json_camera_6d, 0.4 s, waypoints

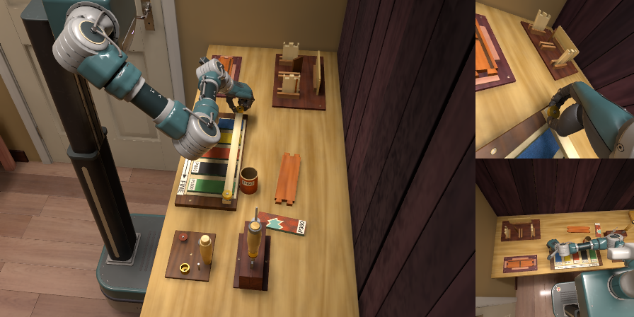R 4 -177 1567, 0 67 74, 90 -33 30, 19, tips 14 31 123, 24 64 124, 7 66 125, -10 41 57, -22 41 51. Base. Camera 1094, 0 -68 -74
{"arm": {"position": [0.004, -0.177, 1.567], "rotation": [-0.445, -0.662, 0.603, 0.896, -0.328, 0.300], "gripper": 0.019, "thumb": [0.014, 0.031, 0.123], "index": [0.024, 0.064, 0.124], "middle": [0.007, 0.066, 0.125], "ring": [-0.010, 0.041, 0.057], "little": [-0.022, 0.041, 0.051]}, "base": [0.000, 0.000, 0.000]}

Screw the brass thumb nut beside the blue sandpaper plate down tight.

{"arm": {"position": [0.004, -0.176, 1.566], "rotation": [-0.168, -0.725, 0.668, 0.986, -0.126, 0.112], "gripper": 0.003, "thumb": [0.019, 0.065, 0.108], "index": [0.022, 0.048, 0.119], "middle": [0.005, 0.046, 0.116], "ring": [-0.010, 0.043, 0.056], "little": [-0.022, 0.041, 0.051]}, "base": [0.000, 0.000, 0.000]}
